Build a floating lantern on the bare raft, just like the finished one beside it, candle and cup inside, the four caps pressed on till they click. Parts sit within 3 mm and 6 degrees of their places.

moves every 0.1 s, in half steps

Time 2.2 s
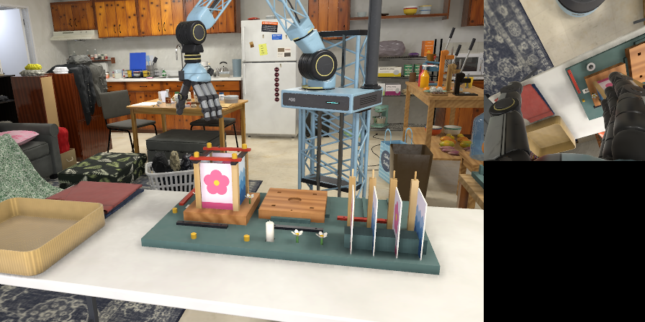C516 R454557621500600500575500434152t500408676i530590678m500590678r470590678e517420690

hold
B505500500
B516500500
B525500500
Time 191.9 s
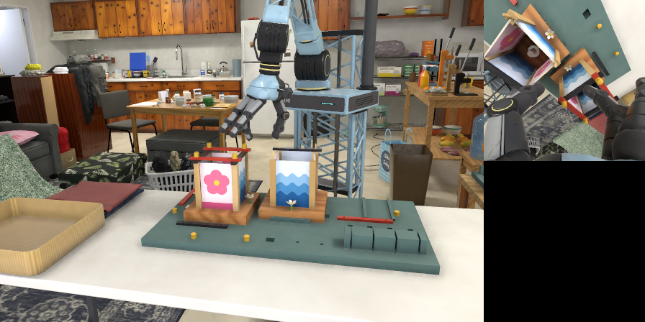C516 R513564550488599503416492446074t500450677i530624657m500547678r470623659e542428636

R414510439504560505500
R415522440505558504500
R416534442505556504500
R423548445505552504500
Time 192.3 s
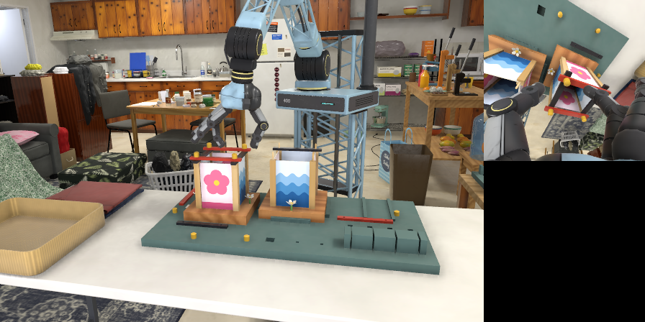C516 R491568535490599514401491494073t500451676i530624657m500547678r470622659e536445620

R431556451504548502500
R442570460501538502500
R453584470501530502500
R472592481501520502500
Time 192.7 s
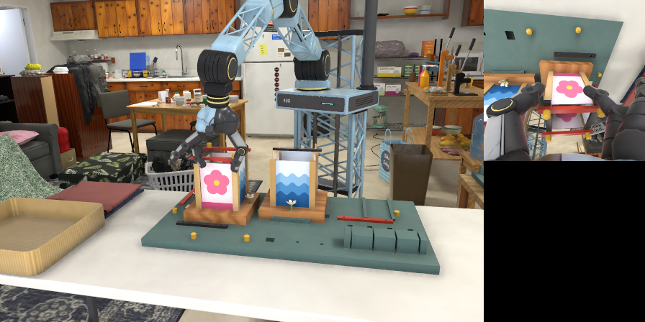C516 R478583526495598520403490524073t500451676i530624657m500547678r470622659e528468608

R486596491
R494592499498502501500
R498588501e486544488
R500578500
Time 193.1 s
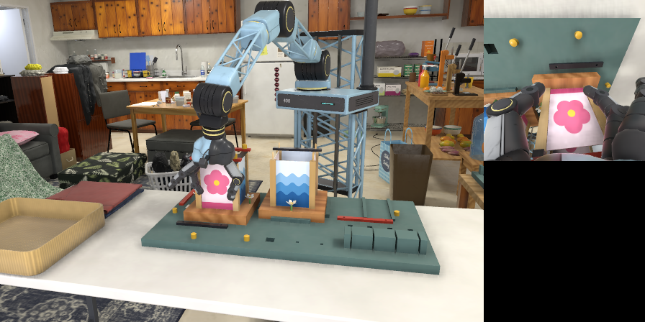C516 R476603525496598520405490529073t500451676i530624657m500547678r470622659e525482603

R500564500
R503542500
R501524502
hold
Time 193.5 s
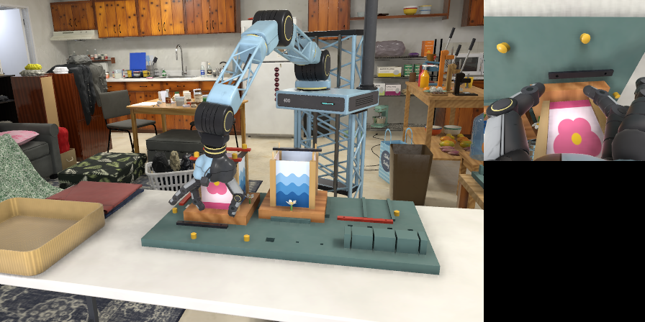C516 R476614525496598520405490528073t500451676i530624657m500547678r470622659e524488601

R500502500
hold
R500500500
hold
R500508500500496500500
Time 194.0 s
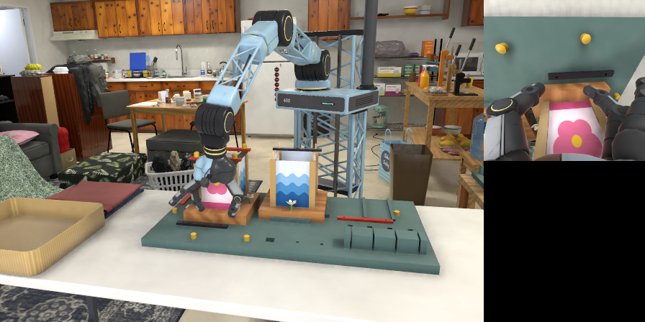C516 R476614525495598520405490528073t500451676i530624657m500547678r470622659e524488601

R499518498500490500500
R500528497500490500500
R500534497500492500500
R500528500
